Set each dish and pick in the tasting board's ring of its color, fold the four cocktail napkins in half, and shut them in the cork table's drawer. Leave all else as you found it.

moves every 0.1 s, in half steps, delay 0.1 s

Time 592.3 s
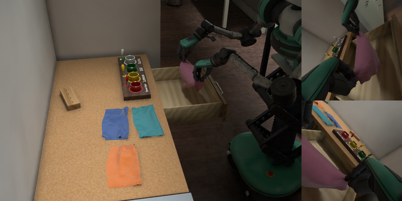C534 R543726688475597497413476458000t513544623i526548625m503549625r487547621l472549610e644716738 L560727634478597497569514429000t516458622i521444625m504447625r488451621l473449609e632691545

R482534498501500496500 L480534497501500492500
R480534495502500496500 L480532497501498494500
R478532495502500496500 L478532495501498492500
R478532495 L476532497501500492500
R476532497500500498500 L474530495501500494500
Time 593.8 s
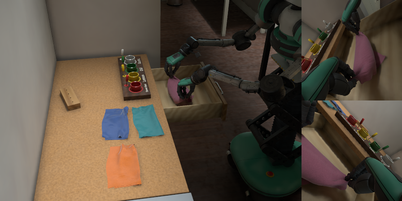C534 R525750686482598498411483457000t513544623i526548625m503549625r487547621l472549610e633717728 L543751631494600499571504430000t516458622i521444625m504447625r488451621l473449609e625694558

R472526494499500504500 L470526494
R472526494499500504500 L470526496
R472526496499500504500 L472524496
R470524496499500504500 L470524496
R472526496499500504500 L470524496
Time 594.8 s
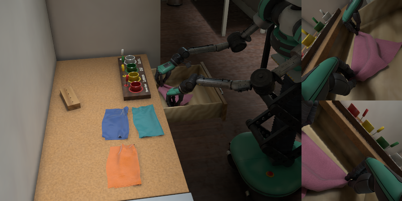C534 R511763684477597497412478458000t513544623i526548625m503549625r487547621l472549610e624715719 L529763629495600499571503429000t516458622i521444625m504447625r488451621l473449609e619695573

L496502498
hold
hold
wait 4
Rt504515494i494492496m501497498r500502501l499503500
Rt503499499i496503500m500508501r500508501l498512501
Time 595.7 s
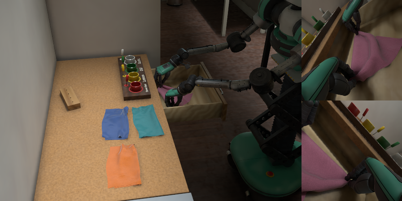C534 R510764683476597497413477457000t513544623i526548625m503549625r487547621l472549610e623714718 L528764629495600499571503429000t516458622i521444625m504447625r488451621l473449609e618695574

Rt503480501i497520501m500518500r499524501l498524501
Rt505477502i499523501m500523500r499526500l500523500
Rt505476501i499525499m501518500r500520500l501514499
Rt501488500i499514499m501511500r501509499l502507499
Ri499505499l501505499
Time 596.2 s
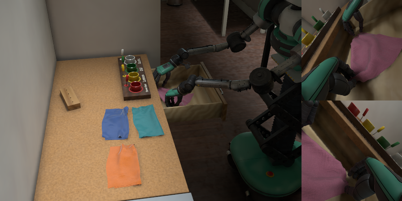C534 R510764683476597497413477457033t515523625i522570626m503571625r487573622l471573610e623714718 L528764629495600499571503430000t516458622i521444625m504447625r488451621l473449609e618695574

Rt499500500
hold
hold
R500498502
hold
R499496504
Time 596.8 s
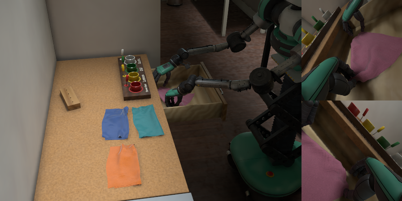C534 R510764683476597497413477457041t515518625i521575625m504575625r488575621l472578609e623714718 L528764629495600499571503430000t516458622i521444625m504447625r488451621l473449609e618695574

hold
R500496502
hold
R502494502
R502490502500502498500
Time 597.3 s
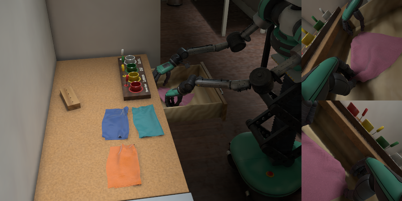C534 R510763684476597497413477457041t515518625i521575625m504575625r488575621l472578609e623714718 L528764629495600499571503430000t516458622i521444625m504447625r488451621l473449609e618695574

R503482506501502494500
R505472509501502492500
R511464509501504490500
R518460504502504488500
R523468497502506488500
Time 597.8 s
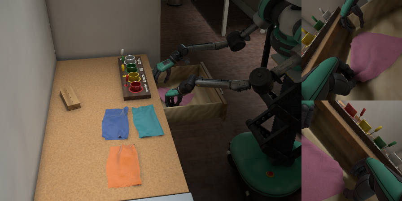C534 R512757686481598498410482459041t515518625i521575625m504575625r488575621l472578609e623713721 L528764629495600499571503429000t516458622i521444625m504447625r488451621l473449609e618695574

R525482491499508490500
R528492485499510494500
R530498484499512496500
R535500480499512496500
R537500479499512496500
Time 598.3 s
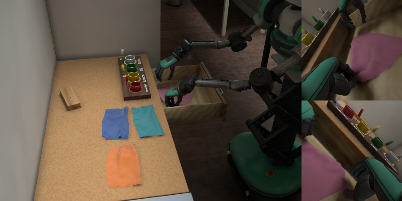C534 R518754683487599499407488466041t515518625i521575625m504575625r488575621l472578609e626715721 L528764629495600499571503430000t516458622i521444625m504447625r488451621l473449609e618695574

R539498477501510496500
R539500479501510496500
R539500479501510494500
R539500477499510496500
R537500477499510496500
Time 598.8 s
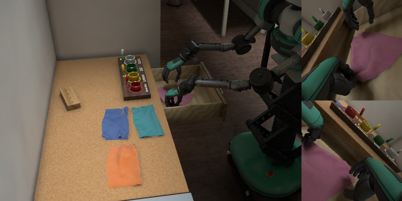C534 R528754678491600500404491475041t515518625i521575625m504575625r488575621l472578609e632720719 L528764629495600499571503429000t516458622i521444625m504447625r488451621l473449609e618695574

R537504481499512494500
R533504480501512494500
R535508478501512496500
R533512478500510498500
R533518478500510498500
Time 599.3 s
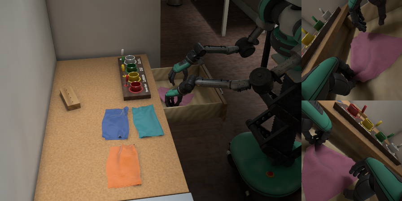C534 R537755673495600500401495485041t515518625i521575625m504575625r488575621l472578609e637723716 L528764629495600499571503429000t516458622i521444625m504447625r488451621l473449609e618695574

R531522478501510496500
R531522478499510496500
R527520479498510498500
R522520485500510498500
R516514488
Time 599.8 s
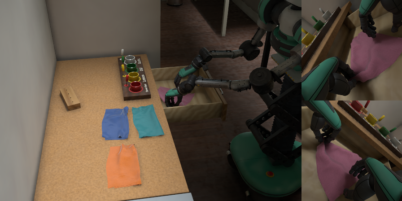C534 R545760668497600500400497494041t515518625i521575625m504575625r488575621l472578609e643726712 L528764629495600499571503429000t516458622i521444625m504447625r488451621l473449609e618695574

R511510491500504498500
R506504497
hold
R500500500
hold
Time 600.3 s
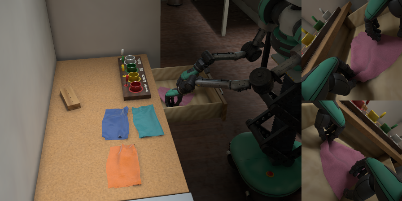C534 R547763666498600500400498498041t515518625i521575625m504575625r488575621l472578609e645727711 L528764629495600499571503430000t516458622i521444625m504447625r488451621l473449609e618695574

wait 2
R502502500500502500500
R502504500500506500500
R504510499500508500500
R504514499500510500500
R504514499500510500500e502500496
R504512501500510500500e498498504
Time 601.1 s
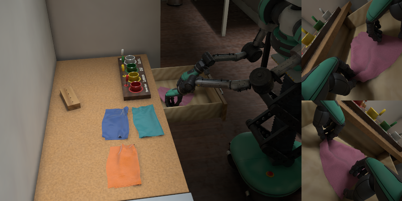C534 R548765666498600500400498502041t515518625i521575625m504575625r488575621l472578609e646727709 L528764629495600499571503430000t516458622i521444625m504447625r488451621l473449609e618695574

R502508502500508500500e493496511
R502506502e493496511
R500502500500502500500e495498507
hold
hold
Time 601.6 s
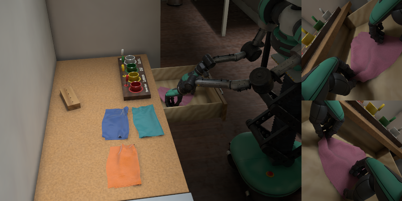C534 R548767666498600500400498508041t515518625i521575625m504575625r488575621l472578609e645726711 L528764629495600499571503430000t516458622i521444625m504447625r488451621l473449609e618695575

hold
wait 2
R500502500
R500506500
R500508500
R502508500
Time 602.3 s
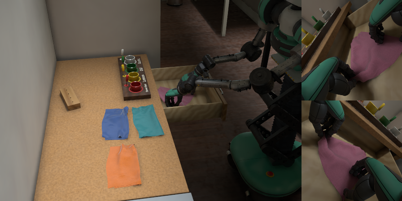C534 R548768666498600500400498508041t515518625i521575625m504575625r488575621l472578609e645726711 L528764629495600499571503430000t516458622i521444625m504447625r488451621l473449609e618695574

R502508500
hold
Rt501500500
hold
hold
R502508500
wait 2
Rt501505500i500495500m500495500r500495500l500495500
R500508500
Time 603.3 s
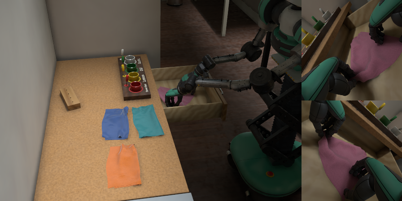C534 R548768666498600500400498508041t514519624i521575625m504575625r488575621l472578609e645727711 L528764629495600499571503429000t516458622i521444625m504447625r488451621l473449609e618695574

Rm500495500r500495500l500495500
Rt501505500i500495500m500495500r500495500l500495500
Rm500495500r500495500l500495500
R500508502t501505500i500495500m500495500r500495500l500495500
Rt501506500i500495500m500495500r500495500l500495500
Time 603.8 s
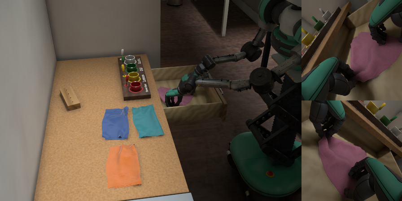C534 R548768666499600500400499508031t514521624i521567625m504567625r488567621l472570609e645726711 L528764629495600499571503429000t516458622i521444625m504447625r488451621l473449609e618695574

Ri500495500m500495500r500495500l500495500
R500506502t501506500i500495500m500495500r500495500l500495500
Rt501507500i500495500m500495500r500495500l500495500
Rt501507500i500495500m500495500r500495500l500495500
Rt501507500i500495500m500495500r500495500l500495500
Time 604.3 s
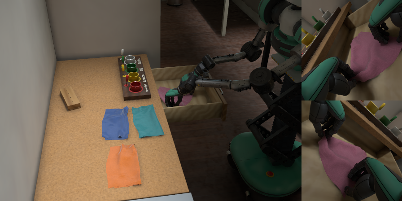C534 R548768666498600500400498508019t514526625i521560625m504559625r488559622l472562609e645726711 L528764629495600499571503430000t516458622i521444625m504447625r488451621l473449609e618695574

Rt500507500i500495500m500495500r500495500l500495500
Rt500508500i500495500m500495500r500495500l500495500
Rt500508500i500494500m500495500r500495500l500495500
R500508502t500508499i500494499m500494499r500495500l500495500
Rt501509499i500494499m500494500r500495500l500495500
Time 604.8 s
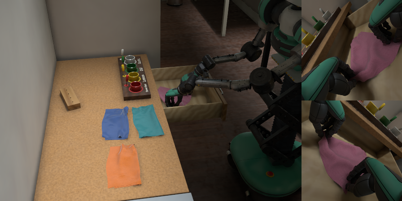C534 R548768666498600500400498508003t514534625i521552626m504552626r488552622l472554609e645726711 L528764629495600499571503430000t516458622i521444625m504447625r488451621l473449609e618695574

Rt501509499r500496500l500495500
hold
Rt500507498m500498499
Rt501514495i500494498m500495498
Rt502521492i499490496m500493497
Rt502522490i499489495m501493496
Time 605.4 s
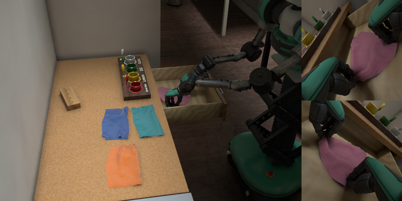C534 R548768666498600500400498508000t515540625i521549625m504548626r488547622l472549609e645726711 L528764629495600499571503430000t516458622i521444625m504447625r488451621l473449609e618695574

Rt503521491
R502510500
hold
R500508500
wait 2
R500508500
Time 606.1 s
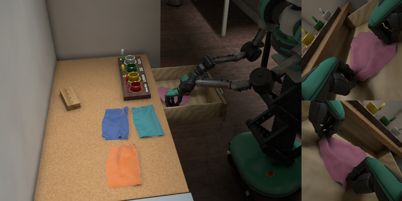C534 R547768666498600500400498508000t515542624i523548625m505547625r488547622l472549609e645726711 L528764629495600499571503430000t516458622i521444625m504447625r488451621l473449609e618695574

hold
hold
R500508500
hold
R498510500
hold
R500508502
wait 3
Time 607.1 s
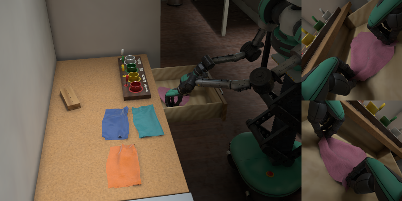C534 R547768666498600500400498508000t515543624i523548625m505547625r488547622l472549609e644726710 L528764629495600499571503429000t516458622i521444625m504447625r488451621l473449609e618695574

hold
R502510500
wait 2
R500502500
hold
R502496502
R502488502
R502482502
R500480500
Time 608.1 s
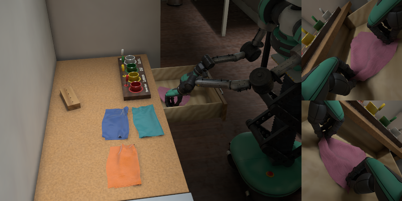C534 R547767666498600500400498508000t515543624i523549625m505548626r488547622l472549609e644726710 L528764629495600499571503430000t516458622i521444625m504447625r488451621l473449609e618695574

R500482500
R500486500
R500490500
R500492500
hold
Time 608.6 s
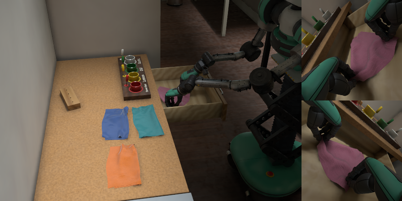C534 R547763666498600500400498508000t515544623i523549625m504548626r488547622l472549609e644726711 L528764629495600499571503430000t516458622i521444625m504447625r488451621l473449609e618695574

hold
hold
R500496500500498500500 L502494500500498500500
R498490502500496500500 L504486502502496500500
R495482505500492502500 L508476503502492500500
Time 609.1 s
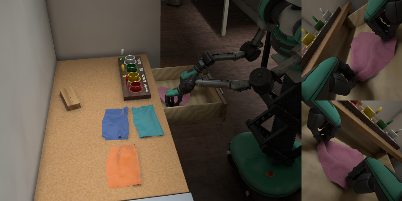C534 R547762666498600500400498507000t515544623i523549625m504548626r488547622l472549609e643726711 L528763629495600499571503430000t516458622i521444625m504447625r488451621l473449609e618695574

R495476509500490502500 L510468501500490502500
R495472509500488502500 L512460504500488502500
R495468509500486502500 L512458504500488500500
R495466511499486504500 L511458505500488500500
R493464511499486504500 L514458504500490500500
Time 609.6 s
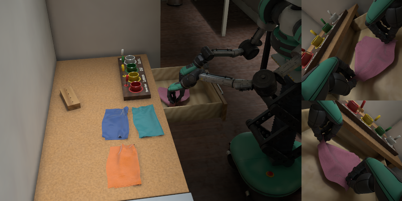C534 R546756668496600500400496497000t515544623i523549625m504548626r488547622l472549609e642725714 L530755630494600499577504437000t515458622i521445625m504447625r488451621l473449609e620694568

R494464513500488502500 L514458504500490502500
R495464511500486502500 L516458504502490502500
R496464512500486502500 L517460506502488502500
R496462512499486504500 L517460506501488504500
R496462512501488504500 L519462507499488506500
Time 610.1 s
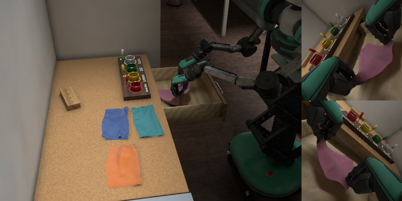C534 R544747671494600499401494486000t515544623i523549625m504548626r488547622l472549609e640723719 L534744631492600500583506445000t515458622i521445625m504447625r488451621l473449609e621693562

R499462510501488506500 L519462507499488506500
R499462510499488506500 L521462507499490504500
R501462510499488506500 L521462507499490504500
R501460510501490504500 L521462507499492504500
R501460510501490504500 L521464507501492504500e502492488
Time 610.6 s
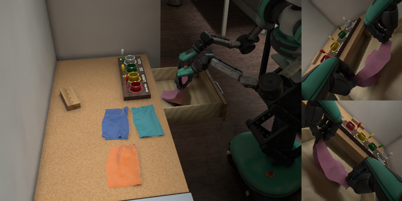C534 R543737673489599498404489475000t515544623i523549625m504548626r488547622l472549609e639721724 L539735633487599499588510453000t515458622i521445625m504447625r488451621l473449609e623693558

R500460512499490504500 L522464505501490504500
R503462510499490506500 L523464507499490504500
R507462511501490506500 L527464508499490504500
R511462509501490506500 L529464508499492506500
R515464512501492506500 L530468506499494506500
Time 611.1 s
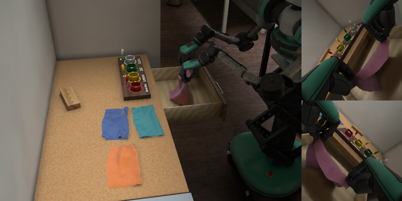C534 R544727676484599498407485467000t515544623i523549625m504548626r488547622l472549609e638719728 L545726635484599498591514460000t515458622i521445625m504447625r488451621l473449609e624691556

R519466508499494508500 L531470506499496508500
R523468509499496508500 L533472506501496508500
R525468509499496508500 L535472509501496508500
R527470510499498508500 L535474507499496508500
R529474508499498508500 L535476507499498508500
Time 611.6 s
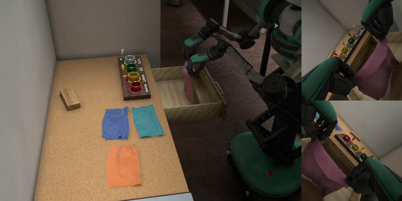C534 R550718679477597497410477463000t515544623i523549625m504548626r488547622l472549609e642717734 L553718636476597497591522464000t515458622i521445625m504447625r488451621l473449609e626692553

R531476506499498508500 L537478507499498508500
R531476506499498508500 L537476507499498508500
R531476508499500508500 L537476507499496508500e501496496
R531476508499500508500 L535478507499496508500
R528480506501498508500 L530482506499496506500
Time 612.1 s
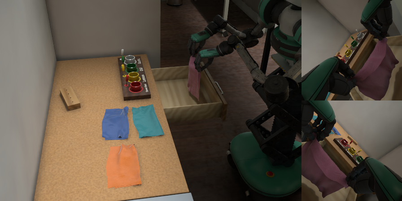C534 R556713680470595496412471462000t515544623i523549625m504548626r488547622l472549609e647717737 L562712638470595497590527466000t515457622i521445625m504447625r488451621l473449609e627692552

R522484505501498506500 L524484503499498506500
R514488504 L518488502
R508492503500500502500 L510494501
R504496501 L506498503
hold
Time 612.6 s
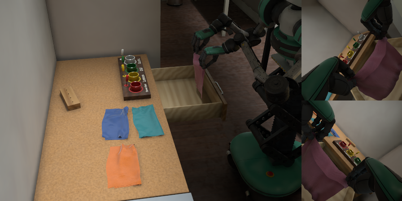C534 R560709681466594496414468461000t515544623i523549625m504548626r488547622l472549609e652717740 L566709639466594496589530467000t515457622i521445625m504447625r488451621l473449609e627692552

hold
hold
hold
hold
hold
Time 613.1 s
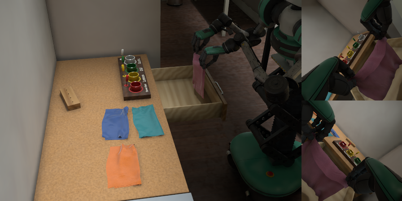C534 R561709681466594496414468461000t515544623i523549625m504548626r488547622l472549609e652717740 L566709639467594496589530467000t515457622i521445625m504447625r488451621l473449609e627692552

hold
hold
hold
hold
hold
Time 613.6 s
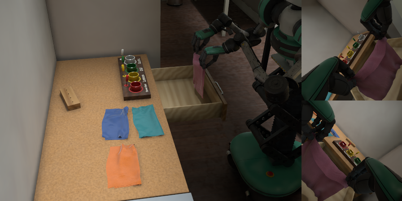C534 R560709681466594496414468461000t515544623i523549625m504548626r488547622l472549609e652717740 L566709639467594496589530467000t515457622i521445625m504447625r488451621l473449609e627692552

hold
R502504500 L500504500
R504510501 L502510500
R508520501 L506520501
R510528501500500498500 L510528501
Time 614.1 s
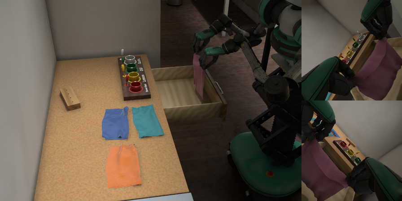C534 R561711681466594496414467461000t515544623i523549625m504548626r488547622l472549609e653717740 L567711639467594496589530467000t515457622i521445625m504447625r488451621l473449609e627693552

R508534501 L508534501500500498500
R504536501 L502536500
R494534499500500498500 L490534499500498498500
R482532498 L482532498
R476528495500500498500 L474528497500500498500
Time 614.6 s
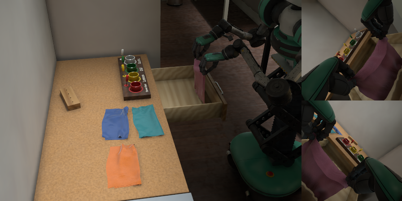C534 R561719681468595496413469461000t515544623i523549625m504548626r488547622l472549609e658718740 L567719639468595496590529468000t515457622i521445625m504447625r488451621l473449609e630696552

R474528495 L474528497
R474526497498500498500 L472526494502500498500e498498500
R472526496 L474526495500500498500
R472524496500500498500 L472526494500500498500
R472526496502500496500 L472526498501500496500
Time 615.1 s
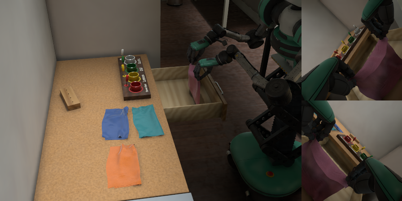C534 R555726680470595496413470461000t515544623i523549625m504548626r488547622l472549609e655719738 L560726638470595496590527467000t515457622i521445625m504447625r488451621l473449609e630696552

R474526497501500496500 L472526496
R472526496501500496500 L472524496501500496500
R474526497 L474524497
R472526496500500498500 L472524496502500498500
R474526497500500498500 L474526497502500498500
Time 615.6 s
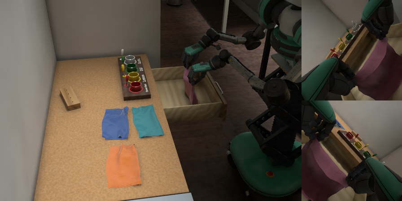C534 R548733680473596496412473461000t515544623i523549625m504548626r488547622l472549609e650719735 L553733637473596496591525468000t515457622i521445625m504447625r488451621l473449609e629697554

R472526494500500498500 L472526494501500496500
R472524496500500498500 L472526496
R472526496501500496500 L472526496500500498500
R474526497 L474526497500500498500
R474526497500500498500 L474526495501500496500
